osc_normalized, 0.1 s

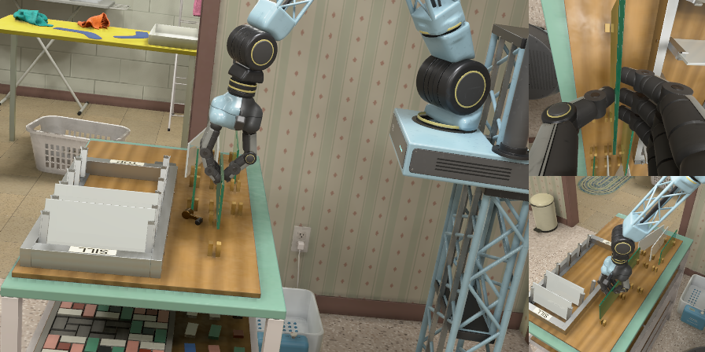R 572 291 178, 12 1 -99, 98 14 12, 0, tips 0 -13 175, 30 9 178, 0 9 177, -30 10 177. Camera 424 1785 679, 3 -95 -32, -99 -8 13

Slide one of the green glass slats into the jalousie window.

[0.032, -0.017, 0.089, -0.001, 0.012, -0.056, 1.00, 0.000, 0.000, 0.000, 0.000, 0.000, 0.000, 0.000, 0.000, 0.000, 0.000, 0.000, 0.000]
